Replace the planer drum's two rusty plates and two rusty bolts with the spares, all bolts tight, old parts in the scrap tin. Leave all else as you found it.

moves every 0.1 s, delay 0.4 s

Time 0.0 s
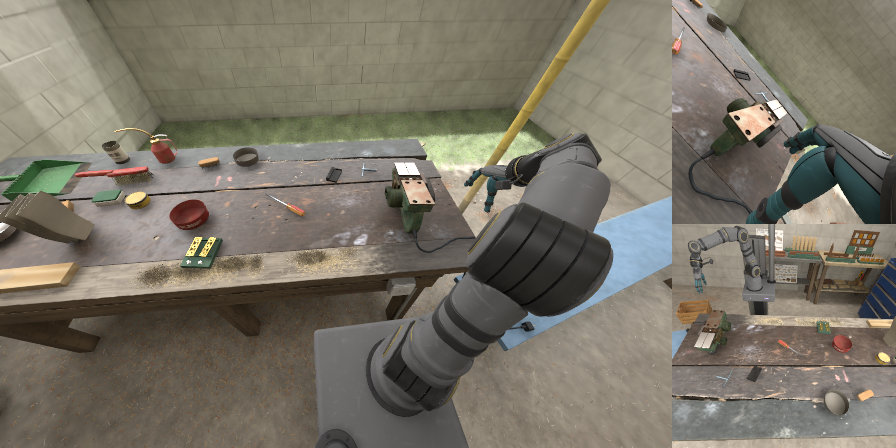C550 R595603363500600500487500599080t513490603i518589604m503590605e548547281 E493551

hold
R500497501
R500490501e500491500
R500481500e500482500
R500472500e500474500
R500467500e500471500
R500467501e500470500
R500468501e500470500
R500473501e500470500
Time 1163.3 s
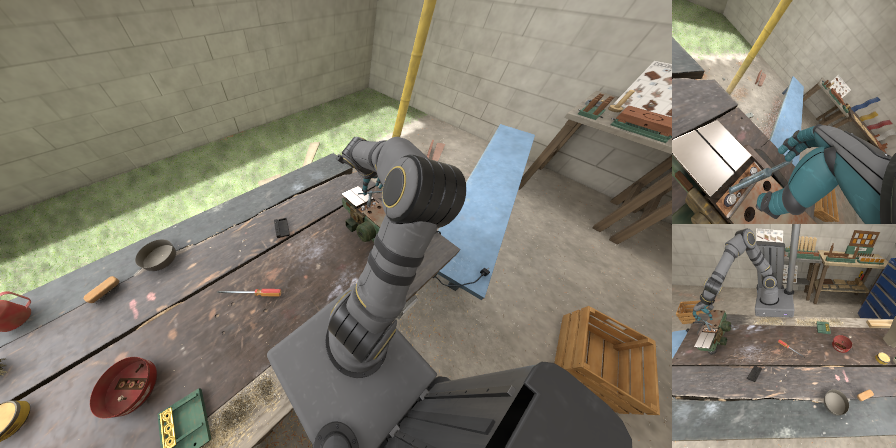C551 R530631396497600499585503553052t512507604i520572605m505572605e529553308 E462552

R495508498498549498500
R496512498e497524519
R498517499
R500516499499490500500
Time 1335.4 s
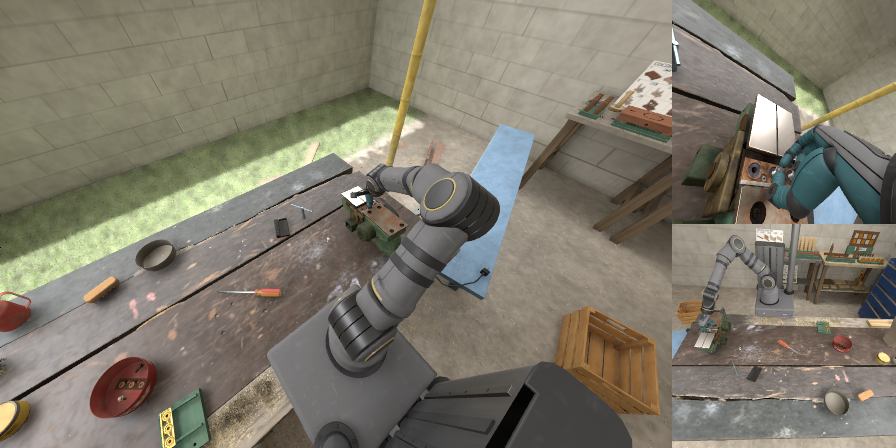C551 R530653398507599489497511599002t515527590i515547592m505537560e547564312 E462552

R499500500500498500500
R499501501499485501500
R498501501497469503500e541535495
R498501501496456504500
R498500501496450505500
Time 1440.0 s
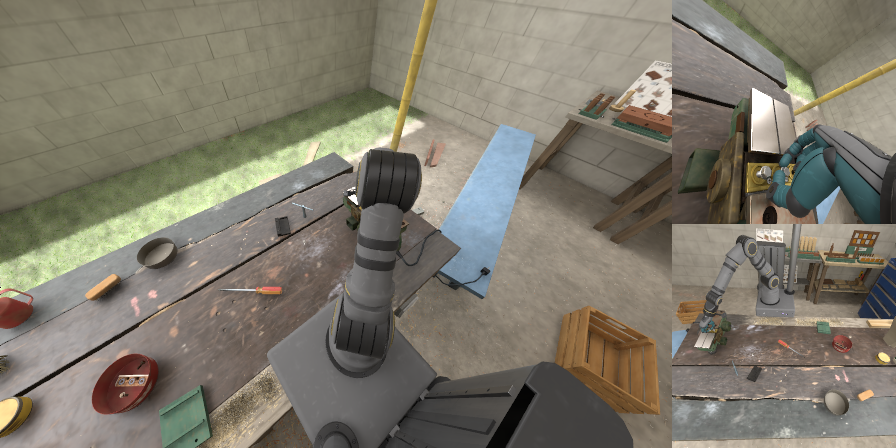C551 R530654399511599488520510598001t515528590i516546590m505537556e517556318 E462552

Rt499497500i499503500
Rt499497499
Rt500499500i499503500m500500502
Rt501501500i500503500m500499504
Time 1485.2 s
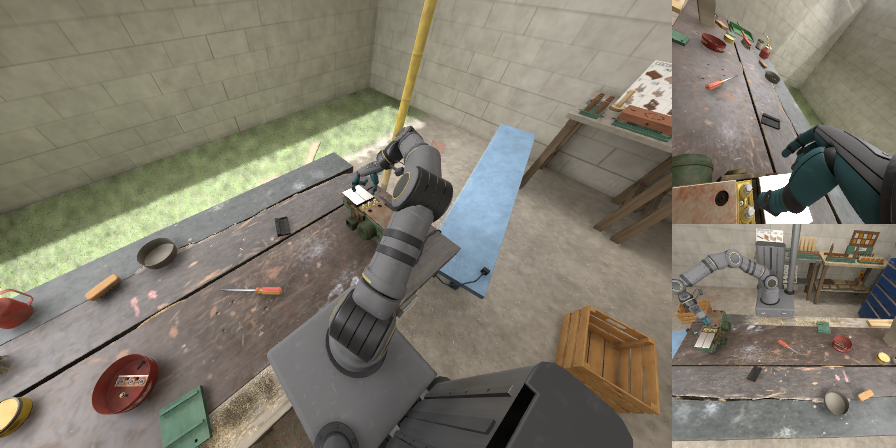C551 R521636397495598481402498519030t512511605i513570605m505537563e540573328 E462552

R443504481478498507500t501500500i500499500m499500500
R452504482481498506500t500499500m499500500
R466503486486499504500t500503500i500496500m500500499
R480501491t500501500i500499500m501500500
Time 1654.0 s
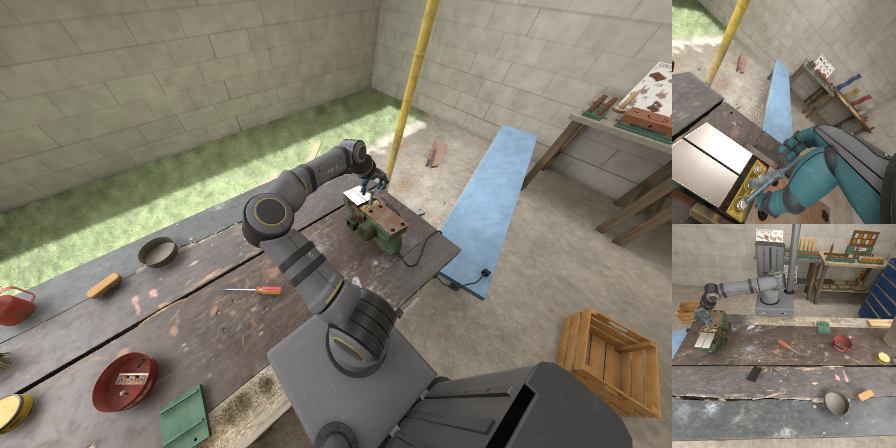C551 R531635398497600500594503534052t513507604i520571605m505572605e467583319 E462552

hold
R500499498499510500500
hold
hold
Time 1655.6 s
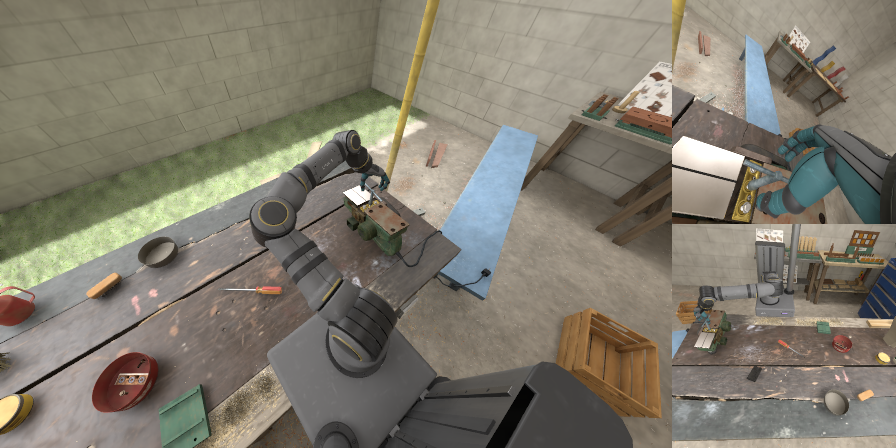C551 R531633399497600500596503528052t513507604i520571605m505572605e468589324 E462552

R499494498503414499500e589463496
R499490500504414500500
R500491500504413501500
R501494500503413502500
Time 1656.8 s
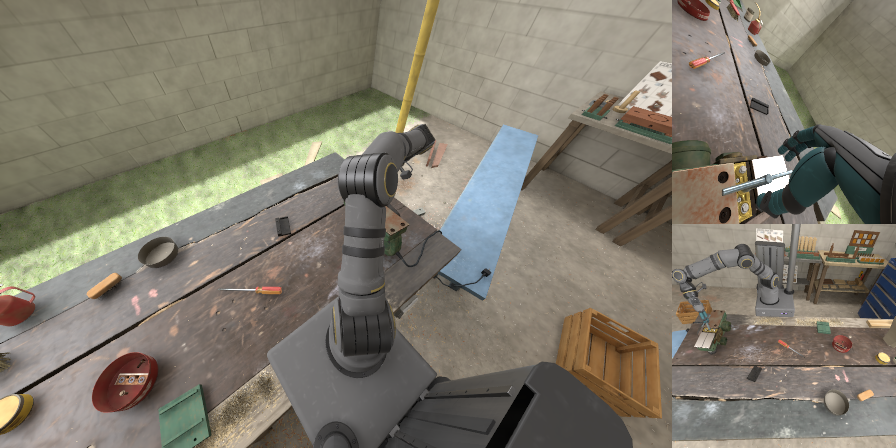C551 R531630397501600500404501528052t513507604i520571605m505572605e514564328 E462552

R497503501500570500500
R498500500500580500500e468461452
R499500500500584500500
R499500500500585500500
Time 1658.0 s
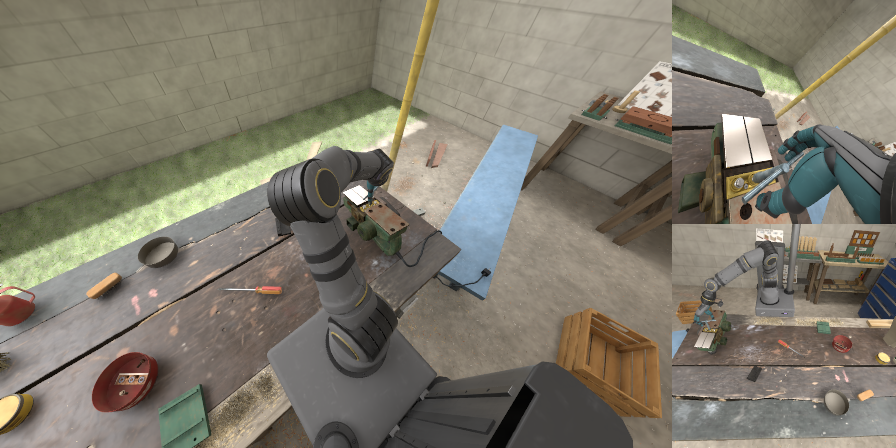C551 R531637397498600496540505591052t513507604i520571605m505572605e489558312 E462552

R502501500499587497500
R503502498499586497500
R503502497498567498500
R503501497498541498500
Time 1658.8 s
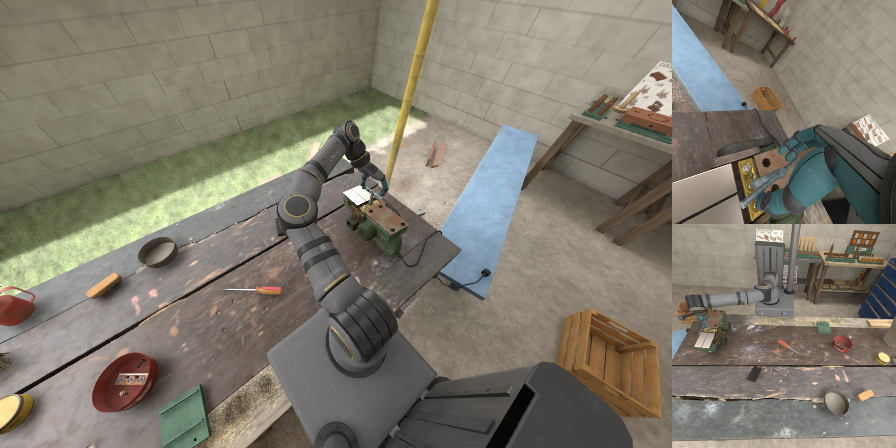C551 R532635398500600501587501450052t513507604i520571605m505572605e478597335 E462552

R498489498500417499500e464453447
R498488497500415498500e488434450
R499490497500414498500e518415453
R499491496500414498500
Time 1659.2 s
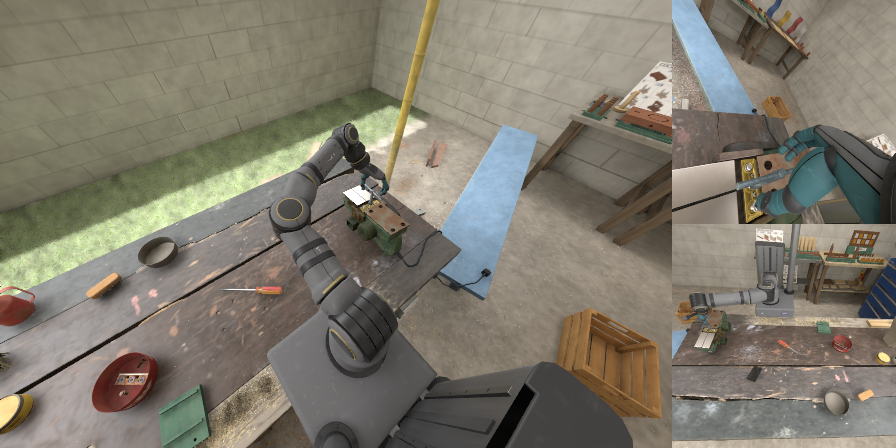C551 R531635399499600501598502480052t513507604i520571605m505572605e475597332 E462552

R500495496500415499500
R500497496501415499500
R500495498503414499500e595454492
R499491500504413500500e572483511
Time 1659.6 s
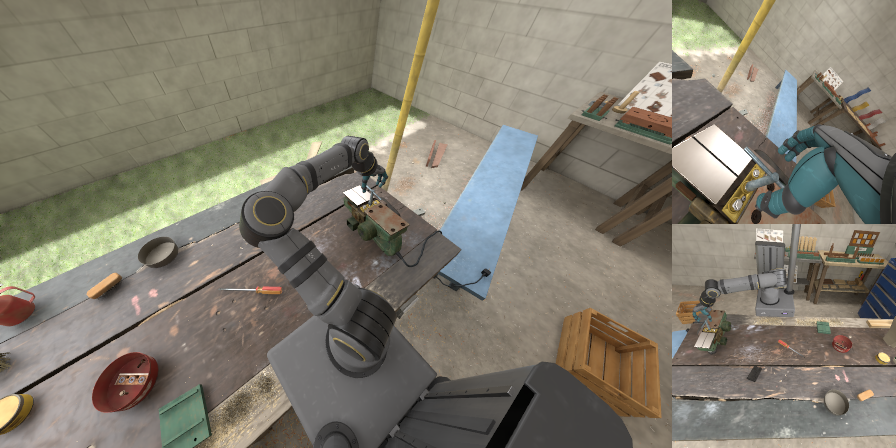C551 R531631398498600499577502563052t513507604i520571605m505572605e468579317 E462552

R500490501505413501500e551506529
R501493500503413502500e541522544
R502496500502413503500e538535551
R503499498501415503500e537544553
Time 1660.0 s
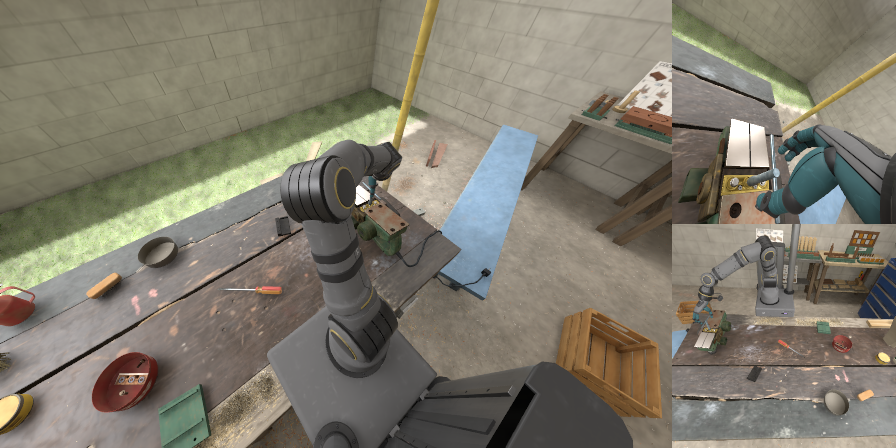C551 R530632397500600496501504600052t513507604i520571605m505572605e494554310 E462552

R503504497500433503500
R503509497499458502500
R502515497
R500517499
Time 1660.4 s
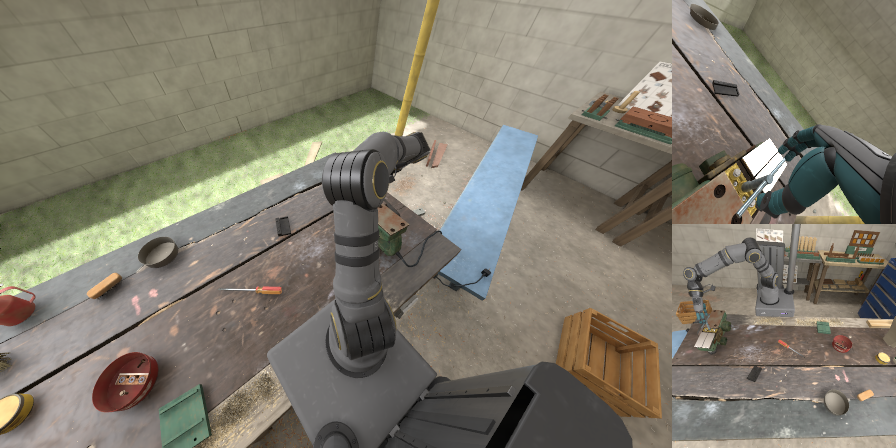C551 R530630397502600500422502562052t513507604i520571605m505572605e508558320 E462552

R500515499
R500510500
hold
hold
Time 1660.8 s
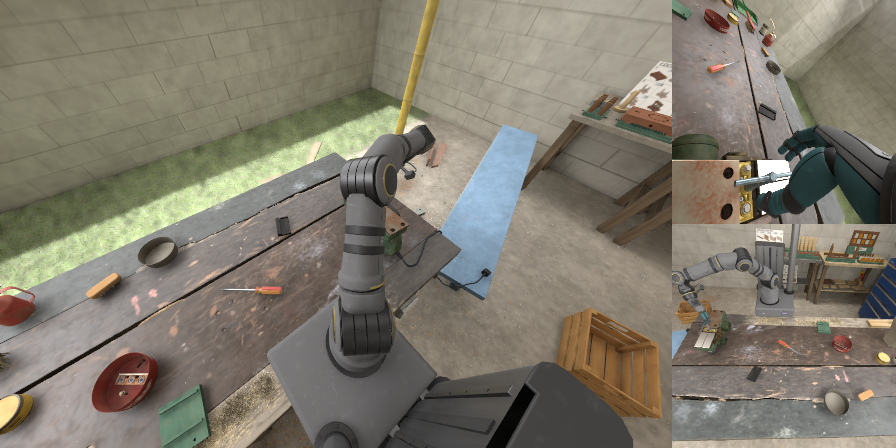C551 R531632396501600500402501520052t513507604i520571605m505572605e515567331 E462552

hold
hold
R499500501500525500500
R498499501500550500500
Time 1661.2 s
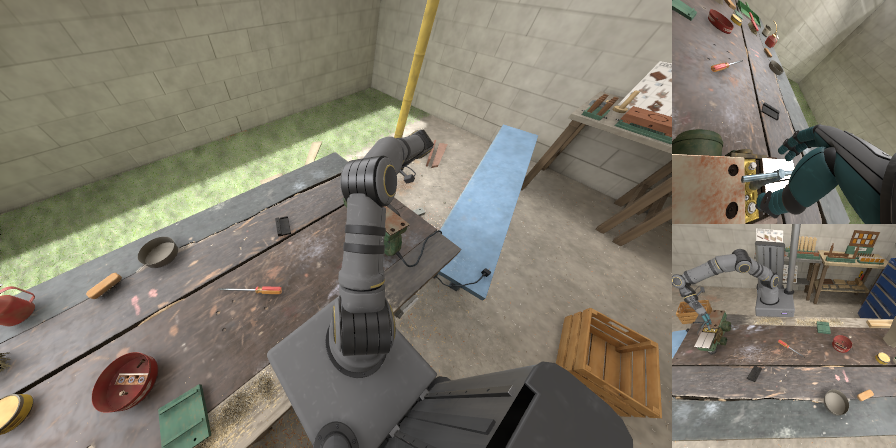C551 R531635396500600500402500520052t513507604i520571605m505572605e515569332 E462552

R497499501500571500500e471460459
R497499500501581500500
R498500500501584500500
R499500500500585500500e462476455
R500501500500585500500
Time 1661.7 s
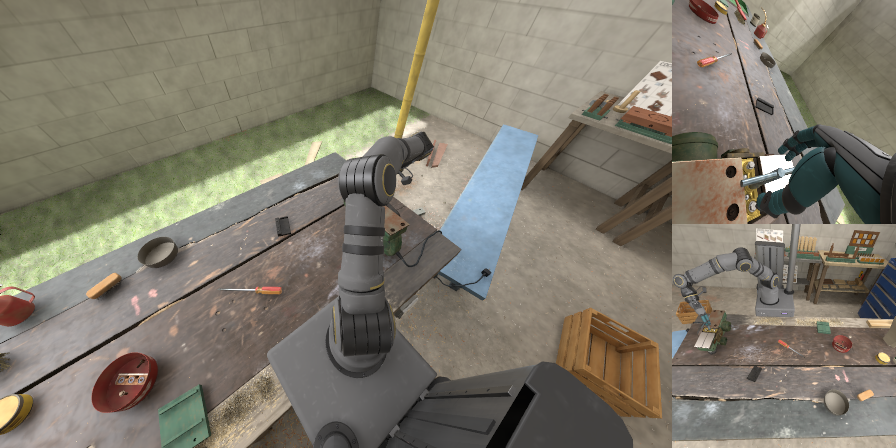C551 R531635397501600500407501537052t513507604i520571605m505572605e513566329 E462552

R501501502501584500500e425517486
R501499504502583499500
R501495506503582497500
R499492506503582496500
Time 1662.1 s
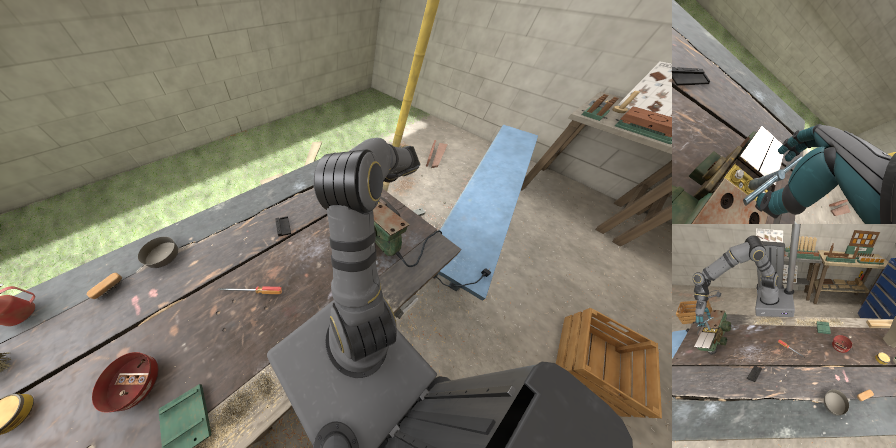C551 R530636397501600498466502594052t513507604i520571605m505572605e503555315 E462552

R499492506502583496500
R500495504501585496500
R502499502500586497500e509571547
R503501499499587497500
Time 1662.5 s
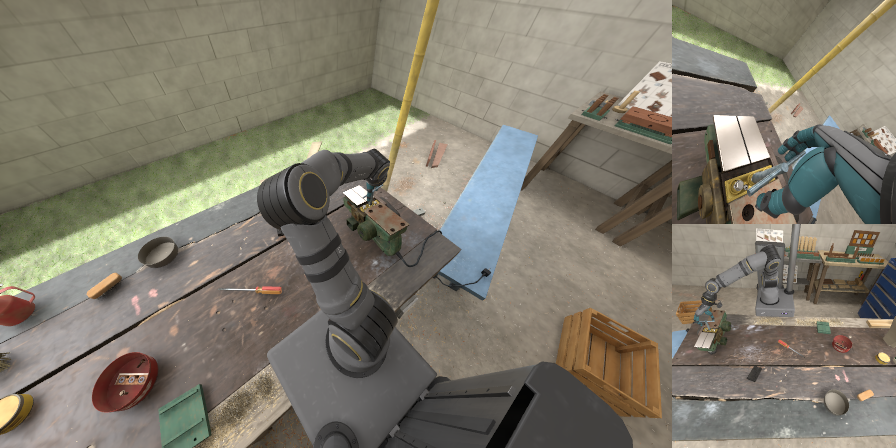C551 R531637397497600497550504587052t513507604i520571605m505572605e480563314 E462552

R503502498498586497500
R503502497498567498500
R502501497498541498500
R501499498499500499500
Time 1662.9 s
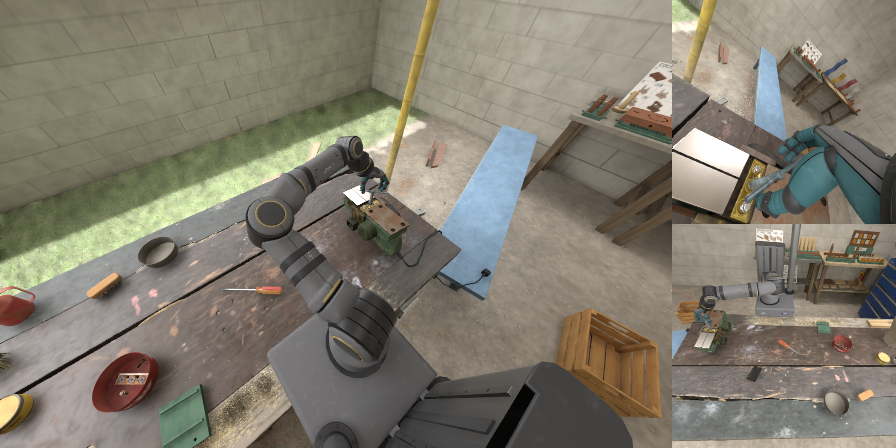C551 R531635399497600500598503519052t513507604i520571605m505572605e467590324 E462552

R499498499499463500500e467496477
R497495500499436500500
R497491499500422500500
R497489498500416499500e464454447
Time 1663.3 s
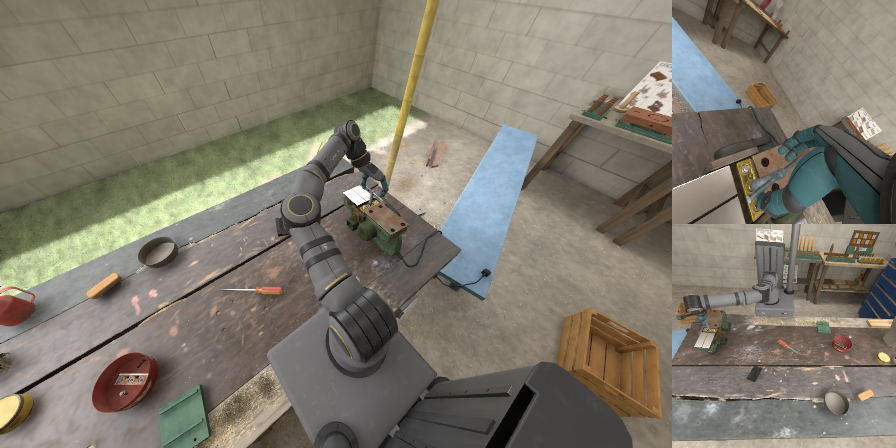C551 R532636398500600501584500446052t513507604i520571605m505572605e481598337 E462552

R498488497500415498500e487434449
R499490497500414498500e517415453
R500491496500414498500e554401459
R500495496500415499500e588403466
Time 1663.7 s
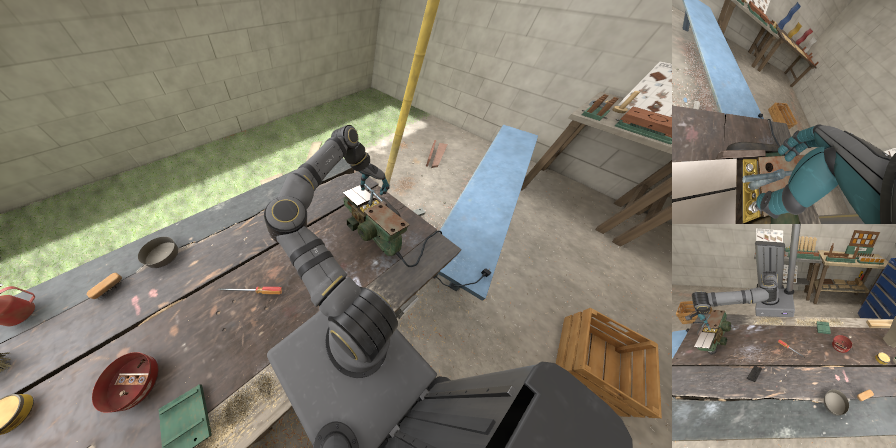C551 R531635399498600500600502490052t513507604i520571605m505572605e471594328 E462552

R500497496501415499500e603424476
R499495498503414500500e595454492
R499492500504414500500e573483511
R500490501505413501500e553506529
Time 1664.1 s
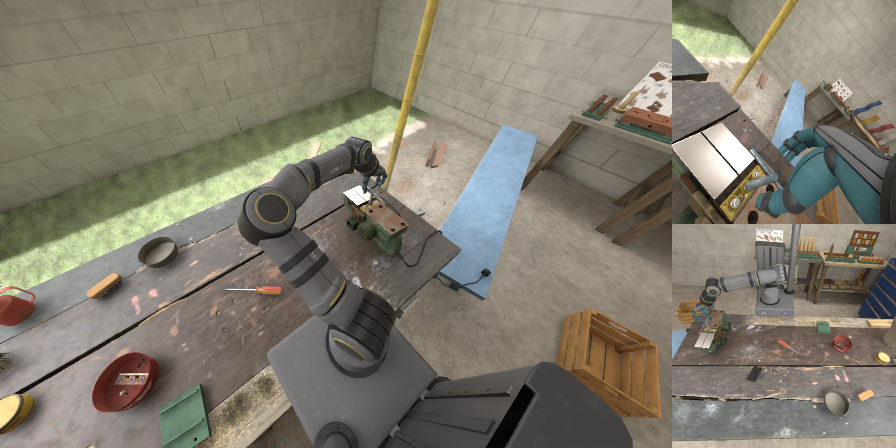C551 R531631398498600498570503572052t513507604i520571605m505572605e471572315 E462552

R501493500504413502500
R502496499502413502500
R503499498500415503500
R503504498499434503500
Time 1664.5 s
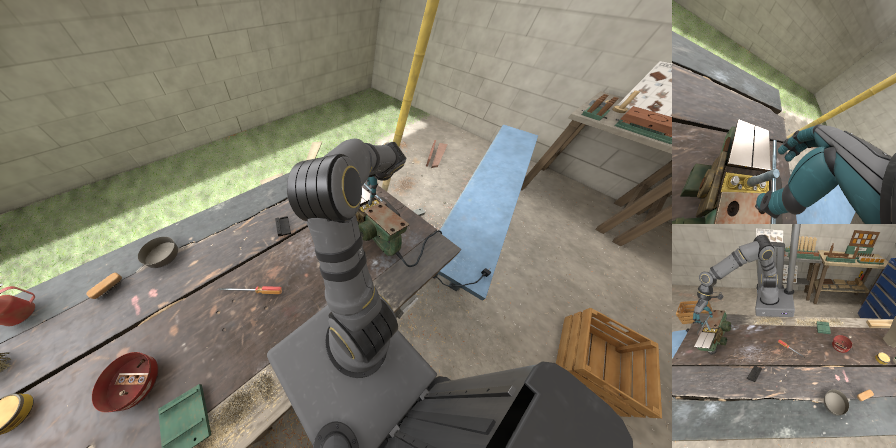C551 R530632397500600496489504599052t513507604i520571605m505572605e498553311 E462552

R503509497499458503500
R502514498
R501517498500494501500
R500515500500518500500e491494495
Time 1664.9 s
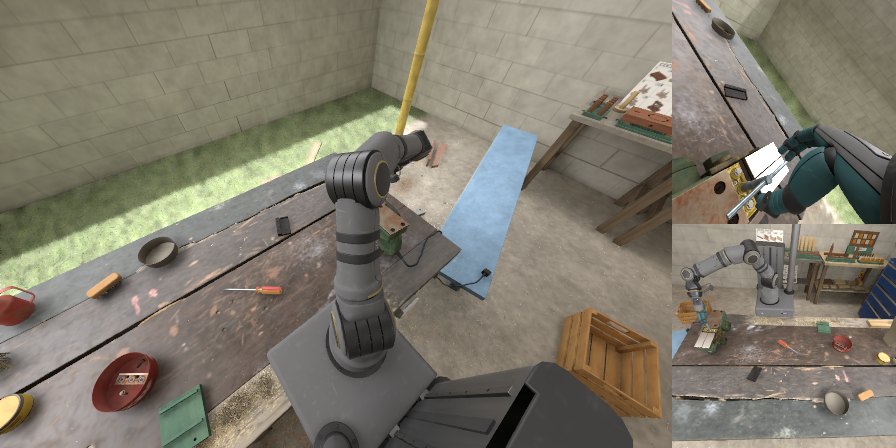C551 R530630397502600500415502553052t513507604i520571605m505572605e510561324 E462552

R498510501500544500500e480477479
R497504501500566500500e471465464
R498500501500578500500e468461454
R499500500500584500500
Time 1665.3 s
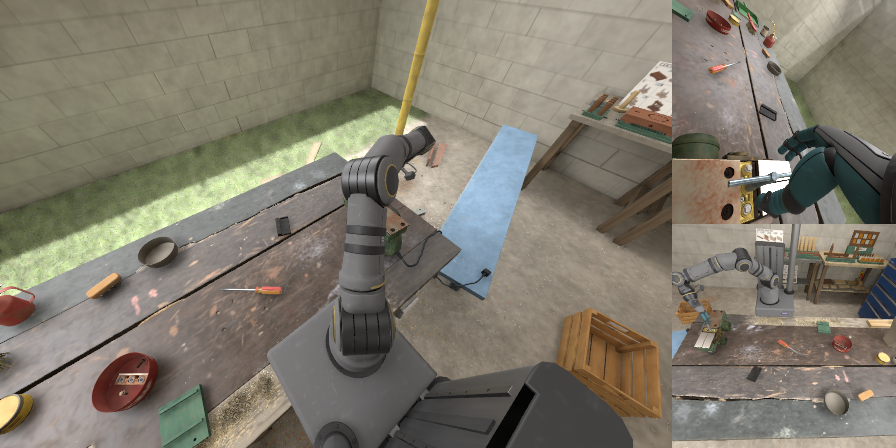C551 R531633397500600500402500520052t513507604i520571605m505572605e515568331 E462552

R499500500500585500500
R500501500500585500500e453487465
R500501501501584500500
R501499503502583499500
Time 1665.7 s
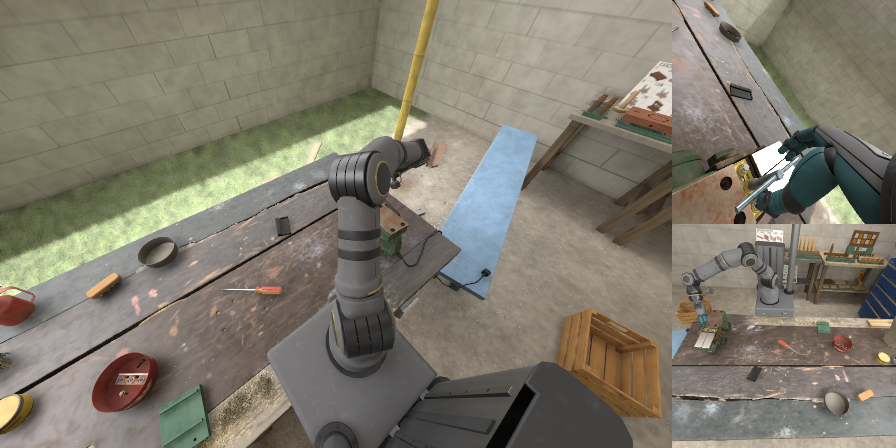C551 R530635397501600500426501567052t513507604i520571605m505572605e509560323 E462552

R500495506503582498500
R500492507503582496500
R499492506502584496500
R500495504501585496500e469595537
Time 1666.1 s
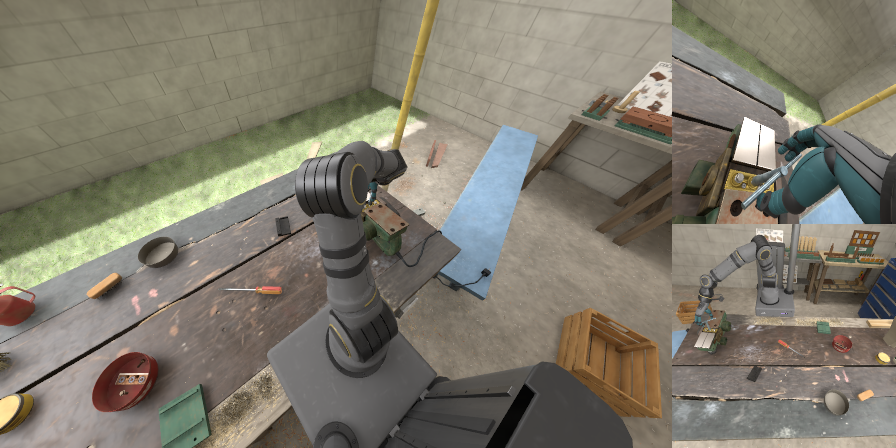C551 R530637397499600496505504600052t513507604i520571605m505572605e496555312 E462552

R501499501500587496500e502577545
R502501500499587497500
R503502498498587497500
R503502497498572498500
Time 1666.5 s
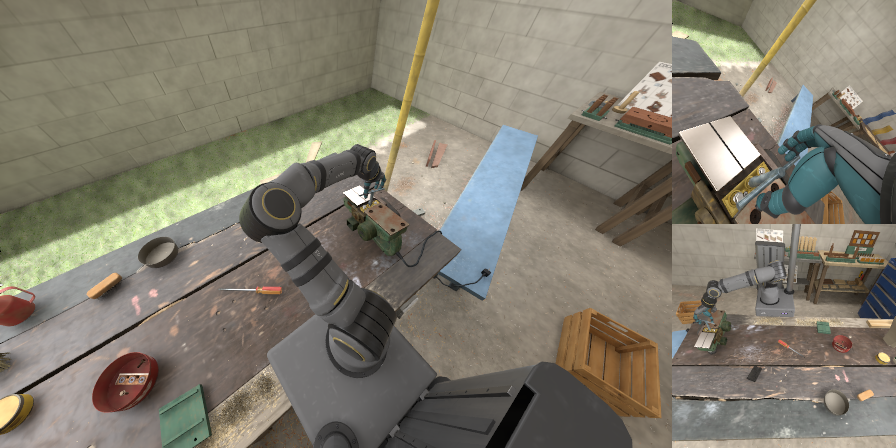C551 R531636398497600499578503562052t513507604i520571605m505572605e469577317 E462552

R503501497498547498500
R502500497
hold
hold
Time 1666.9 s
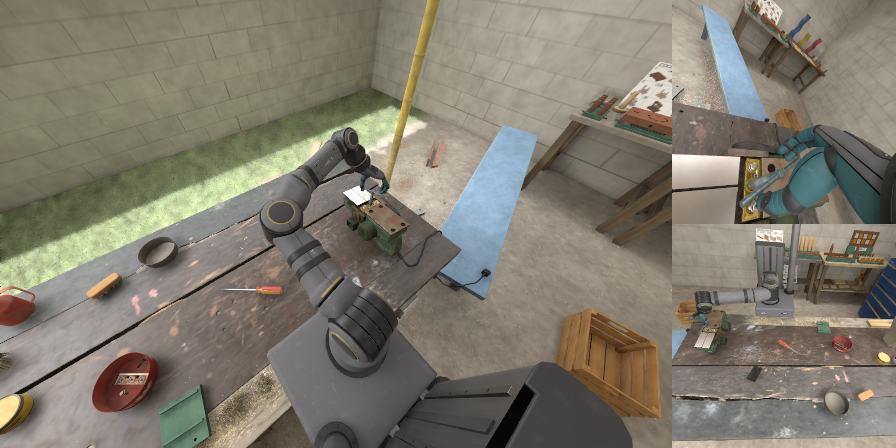C551 R531635399498600501598502478052t513507604i520571605m505572605e473596331 E462552

hold
R500500500500497500500
R499499501500476500500e476500486
R498497501500451501500
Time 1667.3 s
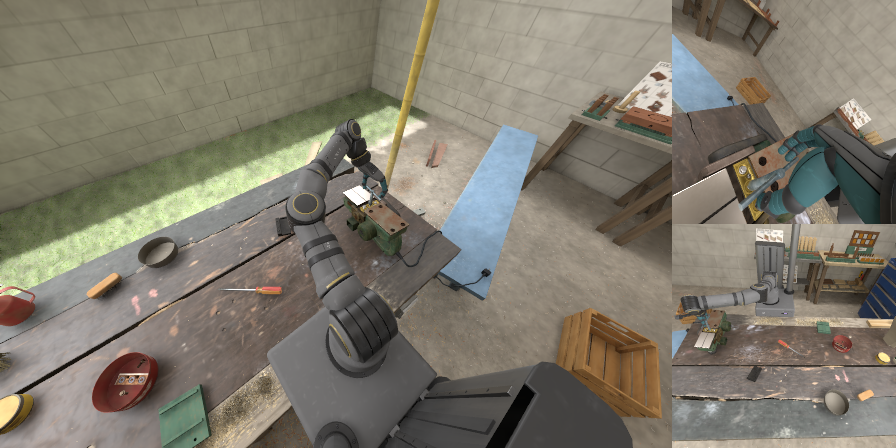C551 R532636398500600500581500442052t513507604i520571605m505572605e482598338 E462552

R497494501500430500500e445484455
R497490499500420500500e451469449
R498489498500416498500e467451447
R499488497500415498500e492430450
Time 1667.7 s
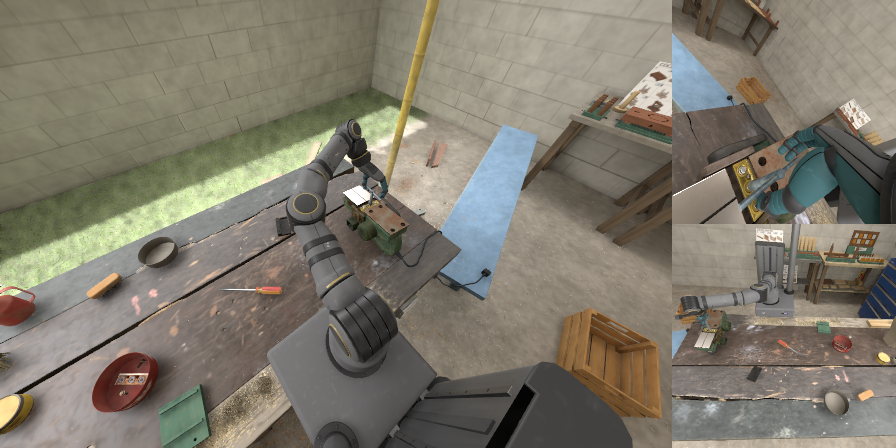C551 R532636398500600500583500445052t513507604i520571605m505572605e481598337 E462552

R499489497501414498500e524410454
R500492496501414498500
R500496496501415499500
R500497496501415499500e603429479
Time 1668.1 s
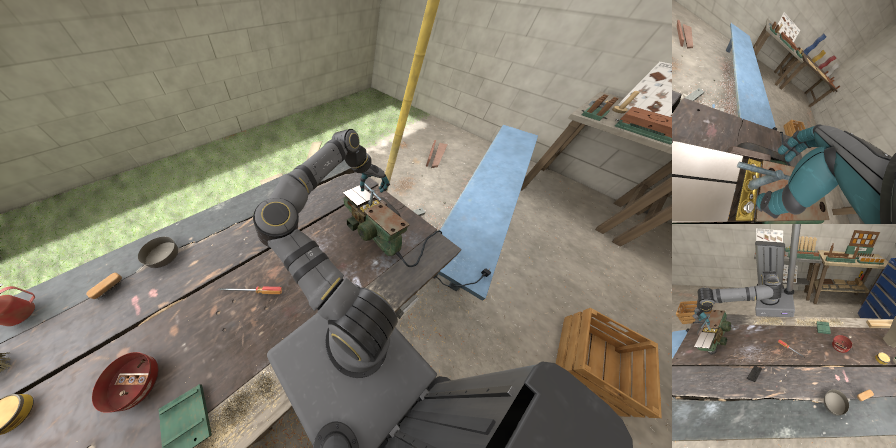C551 R531634399498600500599502517052t513507604i520571605m505572605e467591324 E462552

R499494498502414499500e590460496
R499491500504414500500e568488515
R500491501504413501500e550509533
R501494500503413502500e541525546
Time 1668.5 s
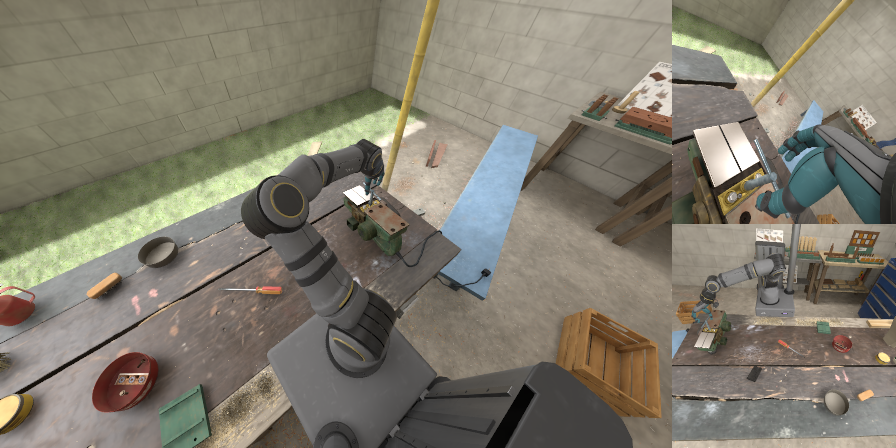C551 R531632398498600497549503587052t513507604i520571605m505572605e479563312 E462552

R503497499502413503500e539537552
R503499498500417503500
R503504497499438503500
R503510497
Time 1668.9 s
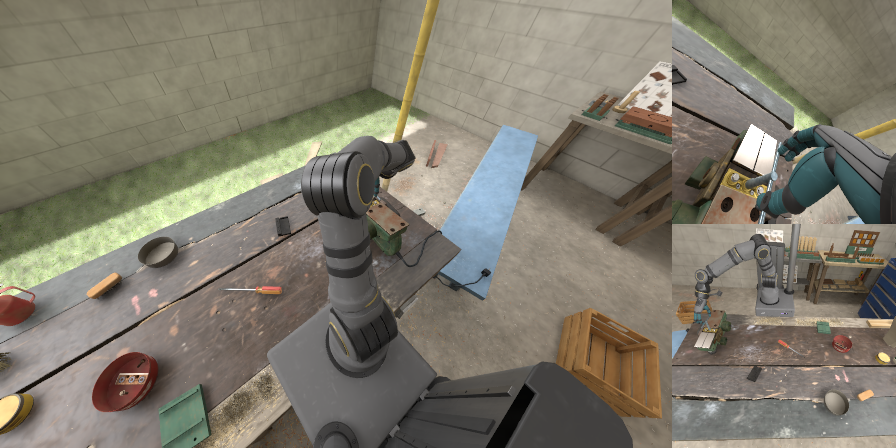C551 R530631397502600497463503593052t513507604i520571605m505572605e502554314 E462552

R502515497
R500517499500498501500
R499514500500523500500
R498508501500549500500e479474476
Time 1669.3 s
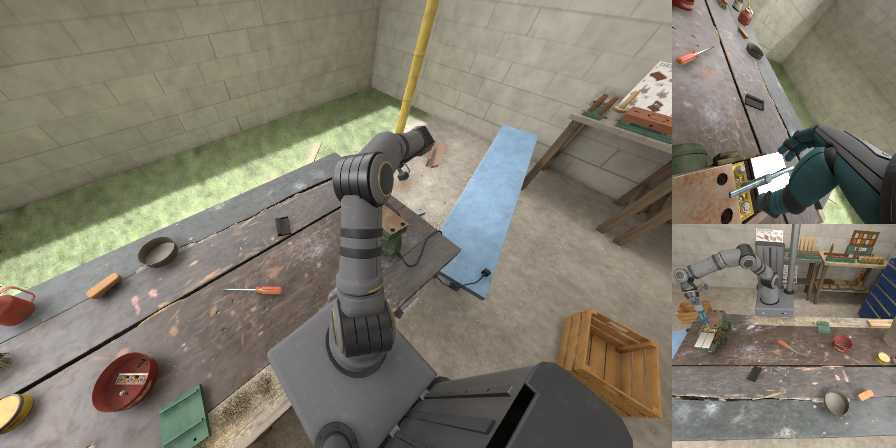C551 R531630397502600500406502533052t513507604i520571605m505572605e513565328 E462552

R498503501500570500500e470463461
R498500501501580500500
R499500501501584500500
R499500500500585500500e462476455
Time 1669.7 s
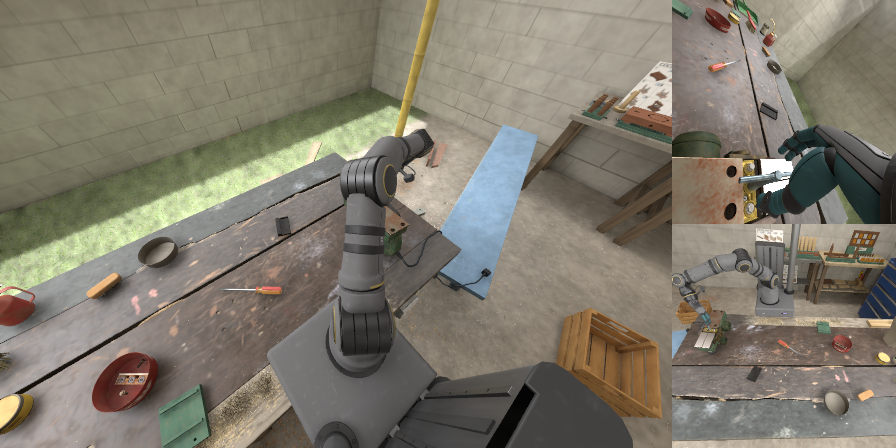C551 R531635396500600500403500524052t513507604i520571605m505572605e514568331 E462552

R500501500500585500500
R500501501501584500500e425517485
R501499504502583499500
R500495506503582497500
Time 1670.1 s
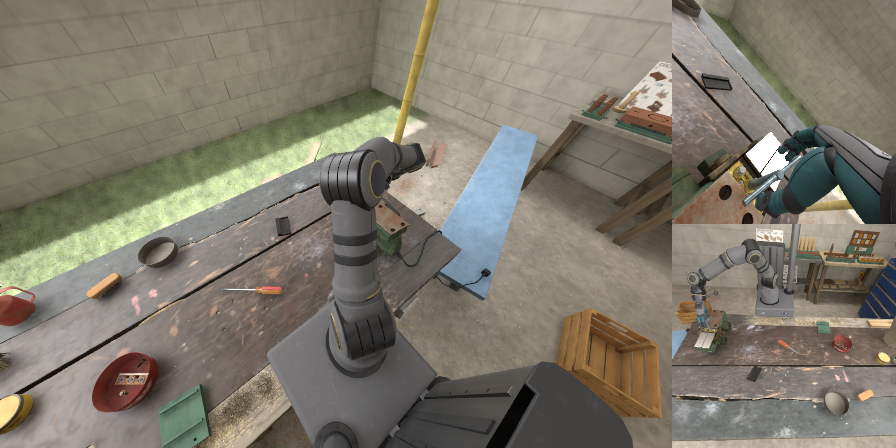C551 R530636397501600499446501584052t513507604i520571605m505572605e505557319 E462552

R499492506503582496500
R499492505502584496500
R500496503501585496500
R502499501500587497500e510569546
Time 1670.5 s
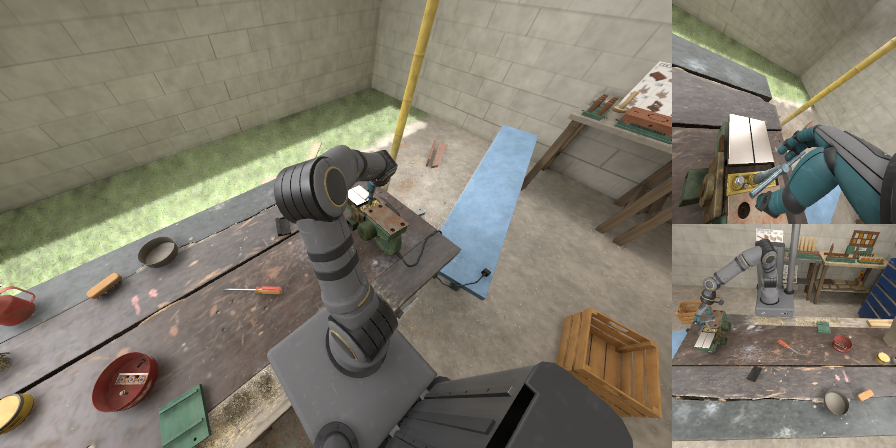C551 R531638397498600496530504595052t513507604i520571605m505572605e487558313 E462552

R503501500499587497500
R504502498498586497500
R503502497498567497500
R503501497498541498500
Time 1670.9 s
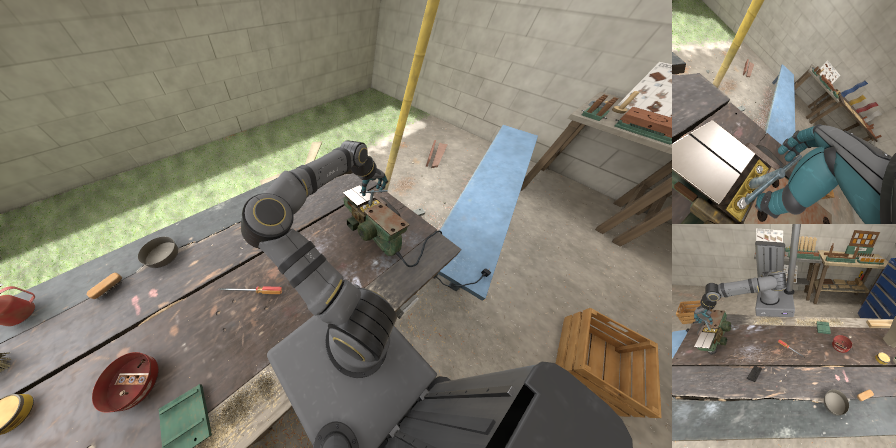C551 R531635398497600500592503540052t513507604i520571605m505572605e467585320 E462552

R501499498499500499500e500504502
R499497499499463500500e468497479
R497494500499436501500
R497491500500422500500
